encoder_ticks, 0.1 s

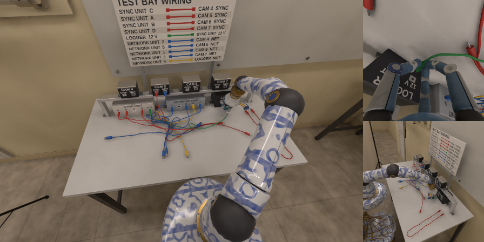R joints 45 57 36 74 -33 44 -108, 643 -239 845, 26 0 -96, -20 98 -5, 6, tips 0 -13 147, 8 7 144, -5 8 144. Torso joints 504. Base. Head -8 50. Camera 16 140 1524, 64 -9 -77, -14 -99 0
2561,2693,2454,2892,1678,2554,823,6,0,-13,147,8,7,144,-5,8,144,504,0,0,2048,1957,2616

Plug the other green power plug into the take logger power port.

2553,2689,2448,2894,1678,2547,841,0,0,3,139,-4,-3,136,8,-4,134,504,0,0,2048,1957,2616
